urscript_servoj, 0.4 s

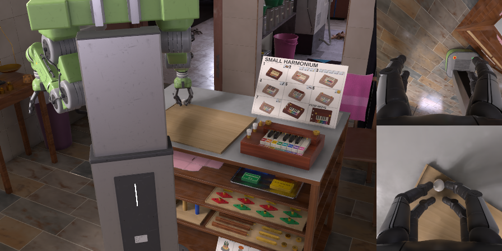R joints 10 49 10 20 153 91 -120, 667 -296 809, 4 0 -100, -12 -99 0, 20, tips 18 -18 147, 18 17 147, -18 14 147, -18 -16 147. L joints 26 -32 84 67 74 -164 138, 399 349 962, 0 0 -100, 0 -100 0, 126, tips 18 74 147, 18 -74 147, -18 -74 147, -18 74 147. Torso joints 736. Base. Camera -1388 -15 1715, 88 -13 -45, -16 -99 -4
servoj([0.1685, 0.8603, 0.1673, 0.3491, 2.6729, 1.5898, -2.0893]) # right
rq_move(215) # right
set_thumb([0.018, -0.018, 0.147]) # right
set_index([0.018, 0.017, 0.147]) # right
set_middle([-0.018, 0.014, 0.147]) # right
set_ring([-0.018, -0.016, 0.147]) # right
servoj([0.4462, -0.5617, 1.4582, 1.1651, 1.2926, -2.8582, 2.4167]) # left
rq_move(0) # left
set_thumb([0.018, 0.074, 0.147]) # left
set_index([0.018, -0.074, 0.147]) # left
set_middle([-0.018, -0.074, 0.147]) # left
set_ring([-0.018, 0.074, 0.147]) # left
set_torso([0.736])
set_base([0.000, 0.000, 0.0000])

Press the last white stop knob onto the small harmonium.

servoj([0.1691, 0.8583, 0.1709, 0.3503, 2.6720, 1.5921, -2.0909]) # right
rq_move(214) # right
set_thumb([0.018, -0.019, 0.147]) # right
set_index([0.018, 0.017, 0.146]) # right
set_middle([-0.018, 0.004, 0.147]) # right
set_ring([-0.018, -0.008, 0.147]) # right
set_base([0.000, 0.000, -0.0003])
